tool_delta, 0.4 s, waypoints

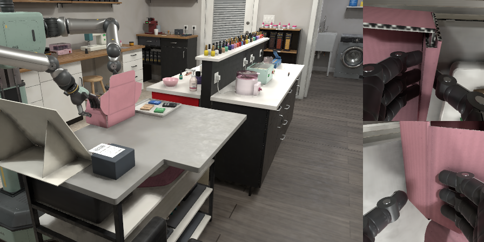R -442 493 1419, 36 81 47, 35 -58 74, 37, tips 0 -28 145, 23 26 147, 0 26 147, -23 28 146. L -331 547 1640, 16 98 -10, 49 0 87, 4, tips 0 13 144, 23 -8 146, 0 -9 146, -23 -9 146. Base. Camera 588, 0 36 93, 100 -1 0

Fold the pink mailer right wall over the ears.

R501522534528500500502t500500500i500503500m500502499r500500500 L503500507500501500496t500478489i500511495m500509496r500511496 B500500500
